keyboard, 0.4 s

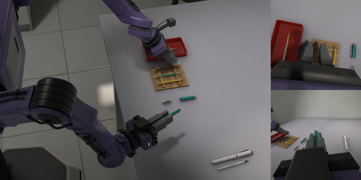R 89 1088 850, 80 1 60, 60 -8 -80, 10. L 127 1171 1196, 56 82 12, 22 0 -98, 20. Camera 1983, 0 75 66, 100 1 0

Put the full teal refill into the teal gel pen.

R> x10 L> a3 f1 s19
